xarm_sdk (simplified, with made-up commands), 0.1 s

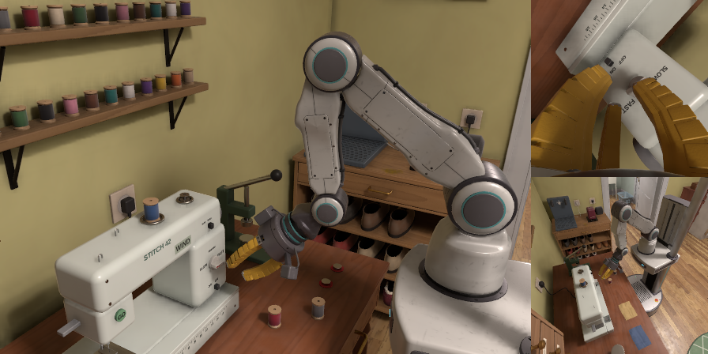R 490 41 156, 73 7 -68, 39 78 50, 28. Camera 158 804 702, 31 -87 -38, -94 -34 1
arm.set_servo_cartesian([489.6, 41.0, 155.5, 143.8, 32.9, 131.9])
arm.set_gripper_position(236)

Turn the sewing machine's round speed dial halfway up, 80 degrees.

arm.set_servo_cartesian([501.4, 41.8, 154.5, 137.5, 36.4, 128.3])
arm.set_gripper_position(271)
